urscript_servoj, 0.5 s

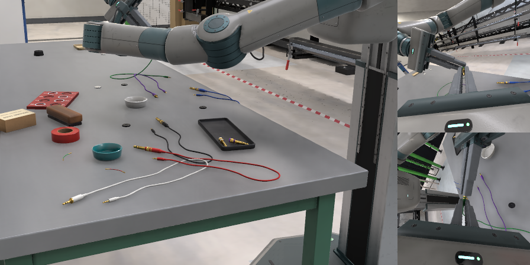R joints 83 50 -88 80 -44 96 -23, 548 -257 144, -51 58 -63, 58 -31 -75, 7. L joints 66 -2 -66 49 -44 84 -99, 567 -223 145, -62 -77 -17, -75 64 -18, 8. Torso joints 706. Base. Camera 822 1342 387, -24 -92 -32, -97 25 1
servoj([1.4490, 0.8710, -1.5307, 1.4011, -0.7721, 1.6768, -0.4086]) # right
rq_move(240) # right
servoj([1.1440, -0.0320, -1.1503, 0.8490, -0.7745, 1.4681, -1.7299]) # left
rq_move(238) # left
set_torso([0.706])
set_base([0.000, 0.000, 0.0000])

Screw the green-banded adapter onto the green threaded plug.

servoj([1.4480, 0.8707, -1.5306, 1.4007, -0.7716, 1.6773, -0.4105]) # right
rq_move(254) # right
servoj([1.0832, -0.0658, -0.9814, 0.8413, -0.9326, 1.5348, -2.8133]) # left
rq_move(239) # left
